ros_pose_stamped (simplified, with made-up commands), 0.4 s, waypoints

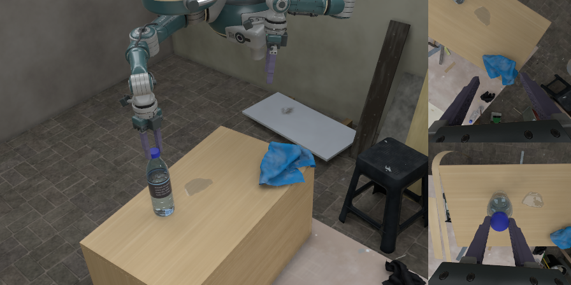R 387 -442 620, 1 0 -100, -49 87 0, 33. L 287 -34 735, 5 -16 -99, -94 31 -10, 80. Camera 1634 -569 1549, -78 20 -59, 30 95 -8
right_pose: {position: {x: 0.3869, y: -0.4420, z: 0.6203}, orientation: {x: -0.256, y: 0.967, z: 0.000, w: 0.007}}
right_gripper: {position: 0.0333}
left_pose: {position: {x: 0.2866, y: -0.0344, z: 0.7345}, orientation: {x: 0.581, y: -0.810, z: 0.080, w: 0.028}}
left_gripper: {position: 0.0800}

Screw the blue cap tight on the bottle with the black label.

right_pose: {position: {x: 0.3859, y: -0.4404, z: 0.6173}, orientation: {x: -0.256, y: 0.967, z: 0.004, w: 0.005}}
right_gripper: {position: 0.0003}
left_pose: {position: {x: 0.2855, y: -0.0332, z: 0.7334}, orientation: {x: 0.581, y: -0.810, z: 0.077, w: 0.028}}
